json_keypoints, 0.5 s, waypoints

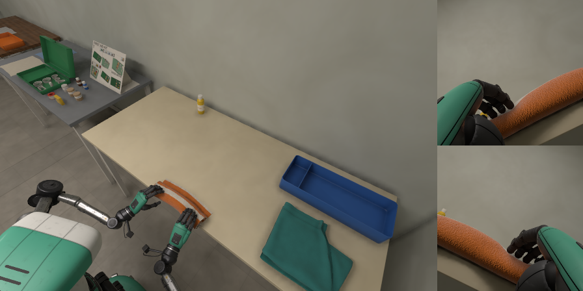R 559 -78 811, 85 26 -46, 48 0 88, 64, tips 15 9 125, 21 87 125, 4 89 125, -12 86 122, -27 87 109. L 556 98 811, 84 -26 -47, -49 0 -87, 59, tips 15 -12 124, 21 -84 125, 4 -87 125, -13 -85 121, -26 -82 111. Base. Camera 304 -437 1761, 55 39 -74, 59 -80 1
{"right": {"points": [457.3, -110.2, 866.4, 539.1, -78.6, 774.3, 579.0, -78.2, 848.1], "thumb": [15.2, 8.9, 124.8], "index": [20.6, 87.1, 125.3], "middle": [3.8, 88.6, 125.3], "ring": [-12.2, 85.8, 121.6], "little": [-27.2, 86.5, 109.1]}, "left": {"points": [454.9, 128.8, 866.7, 537.0, 97.5, 775.9, 575.3, 97.6, 845.1], "thumb": [15.4, -11.7, 124.0], "index": [21.2, -84.3, 125.0], "middle": [4.0, -87.1, 125.1], "ring": [-12.6, -84.7, 121.4], "little": [-26.4, -82.0, 111.0]}, "base": [0.0, 0.0, 0.000]}

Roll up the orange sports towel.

{"right": {"points": [446.3, -110.4, 855.1, 541.3, -77.9, 780.9, 566.5, -78.1, 845.2], "thumb": [15.3, 14.8, 124.8], "index": [20.6, 78.1, 125.3], "middle": [3.8, 79.5, 125.3], "ring": [-12.2, 78.0, 121.7], "little": [-27.1, 80.2, 109.1]}, "left": {"points": [443.9, 129.0, 856.1, 538.2, 97.9, 780.6, 564.0, 97.7, 843.9], "thumb": [15.0, -16.5, 124.0], "index": [21.2, -77.0, 125.1], "middle": [4.0, -80.6, 125.1], "ring": [-12.6, -77.9, 121.5], "little": [-27.2, -79.6, 109.0]}, "base": [-0.3, -0.1, 0.000]}
